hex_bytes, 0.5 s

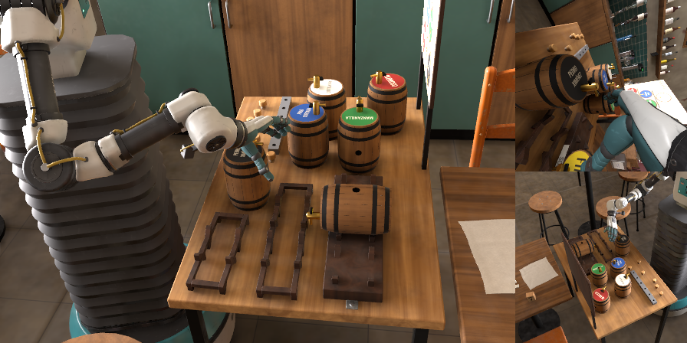R -30 741 1030, 59 81 1, 20 -16 97, 96, tips 15 -22 118, 21 115 119, 4 115 120, -12 116 116, -28 113 96. Base. Camera 918, -6 60 79, 100 10 0

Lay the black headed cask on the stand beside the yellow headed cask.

AD29C650D9CAAED7DE000800800800800800800800800800800800800800800800800800800
